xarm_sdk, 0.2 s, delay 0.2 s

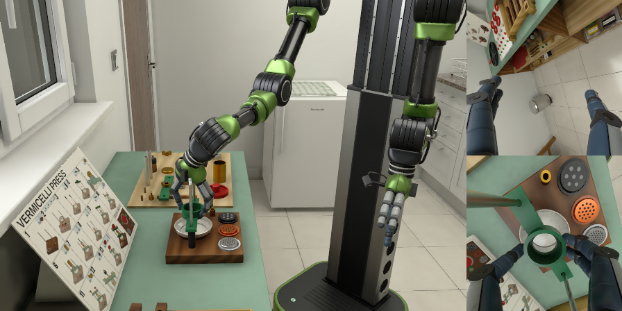R 684 -112 110, -2 1 -100, -44 90 2, 55, tips 0 -37 145, 12 35 146, -12 36 146. L 473 365 168, 67 24 -70, -66 -24 -71, 126, tips 0 75 145, 12 -74 147, -12 -74 147. Base. Camera 1292 731 683, -62 -69 -37, -74 67 1
right.set_servo_cartesian([683.9, -112.3, 109.6, 179.1, -0.7, -153.7])
right.set_gripper_position(371)
right.move_thumb(0.0, -36.5, 144.8)
right.move_index(11.5, 35.3, 146.4)
right.move_middle(-11.5, 35.9, 146.1)
left.set_servo_cartesian([473.2, 364.9, 167.6, -134.6, 0.1, -70.2])
left.set_gripper_position(850)
left.move_thumb(0.0, 75.1, 145.5)
left.move_index(11.5, -74.0, 146.6)
left.move_middle(-11.5, -73.9, 146.6)
base.move(0.0, 0.0, 0.0)

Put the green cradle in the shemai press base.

right.set_servo_cartesian([684.0, -112.3, 121.5, 179.1, -0.6, -153.7])
right.set_gripper_position(384)
right.move_thumb(0.0, -38.3, 144.9)
right.move_index(11.5, 37.0, 146.3)
right.move_middle(-11.5, 37.6, 146.2)
left.set_servo_cartesian([473.2, 364.7, 167.6, -134.5, 0.2, -70.2])
left.move_middle(-11.5, -74.4, 146.8)
